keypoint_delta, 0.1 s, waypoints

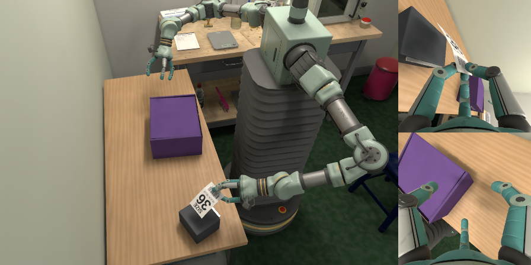R -201 892 1251, -21 81 -55, -27 50 83, 110, tips 0 -62 147, 55 32 147, -54 32 146. L 57 931 600, -96 27 10, -29 -93 -22, 0, tips 0 9 146, 5 -3 145, -6 -3 146. Base. Camera 1941, 0 72 69, 100 1 0

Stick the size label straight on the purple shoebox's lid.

R500500501500502503501497495t500500500i501500500m500500500 L493483503499498500498499499t500489494i486507491m514508491 B500499501
